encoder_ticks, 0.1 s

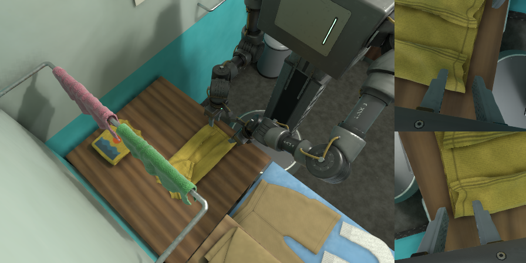R joints -6 -4 -9 109 -33 -95 -54, 379 -134 804, 15 6 -99, 99 7 16, 34. L joints 62 14 -116 100 -31 -34 70, 375 -12 804, 13 -41 -90, -99 -7 -10, 34. Torso joints 860. Base. Camera 838 272 1882, -30 -35 -89, -73 68 -2
1977,1998,1951,3287,1673,966,1431,34,2750,2206,732,3187,1691,1662,2848,34,860,0,0,2048

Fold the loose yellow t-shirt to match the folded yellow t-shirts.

1986,2000,1951,3261,1675,973,1434,34,2739,2202,730,3168,1702,1667,2834,34,860,0,0,2048
